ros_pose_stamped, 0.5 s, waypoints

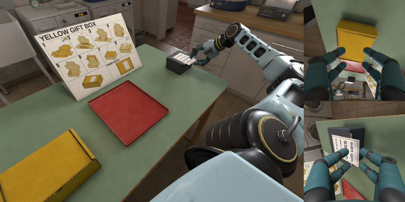R 411 -701 101, 66 1 -75, -75 -1 -66, 21, tips 19 -19 131, 19 18 130, -19 18 130, -19 -18 131. L 410 178 200, -2 -42 -91, 98 18 -11, 35, tips 19 25 131, 19 -26 131, -19 -26 131, -19 25 131. Base. Head -46 47. Camera 108 -58 493, 48 -49 -73, -71 -70 0
right_pose: {position: {x: 0.4106, y: -0.7010, z: 0.1014}, orientation: {x: -0.665, y: 0.660, z: -0.245, w: 0.250}}
right_gripper: {position: 0.0208}
right_thumb: {thumb_x: 0.0187, thumb_y: -0.0187, thumb_z: 0.1306}
right_index: {index_x: 0.0186, index_y: 0.0184, index_z: 0.1305}
right_middle: {middle_x: -0.0186, middle_y: 0.0182, middle_z: 0.1304}
right_ring: {ring_x: -0.0186, ring_y: -0.0182, ring_z: 0.1309}
left_pose: {position: {x: 0.4097, y: 0.1777, z: 0.2002}, orientation: {x: 0.617, y: 0.757, z: -0.175, w: 0.127}}
left_gripper: {position: 0.0348}
left_thumb: {thumb_x: 0.0186, thumb_y: 0.0254, thumb_z: 0.1310}
left_index: {index_x: 0.0186, index_y: -0.0256, index_z: 0.1307}
left_middle: {middle_x: -0.0186, middle_y: -0.0256, middle_z: 0.1309}
left_ring: {ring_x: -0.0186, ring_y: 0.0252, ring_z: 0.1314}
base: {forward: 0.0000, left: 0.0000, turn_left: 0.000}
head: {pan: -0.796, tilt: 0.821}

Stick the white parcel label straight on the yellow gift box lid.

right_pose: {position: {x: 0.4250, y: -0.7024, z: 0.0810}, orientation: {x: -0.652, y: 0.649, z: -0.276, w: 0.279}}
right_gripper: {position: 0.0098}
right_thumb: {thumb_x: 0.0187, thumb_y: -0.0122, thumb_z: 0.1315}
right_index: {index_x: 0.0186, index_y: 0.0136, index_z: 0.1313}
right_middle: {middle_x: -0.0186, middle_y: 0.0128, middle_z: 0.1312}
right_ring: {ring_x: -0.0186, ring_y: -0.0132, ring_z: 0.1312}
left_pose: {position: {x: 0.4098, y: 0.1775, z: 0.2002}, orientation: {x: 0.617, y: 0.757, z: -0.175, w: 0.127}}
left_thumb: {thumb_x: 0.0186, thumb_y: 0.0250, thumb_z: 0.1310}
left_middle: {middle_x: -0.0186, middle_y: -0.0257, middle_z: 0.1309}
left_ring: {ring_x: -0.0186, ring_y: 0.0259, ring_z: 0.1313}
base: {forward: 0.0001, left: 0.0002, turn_left: 0.000}
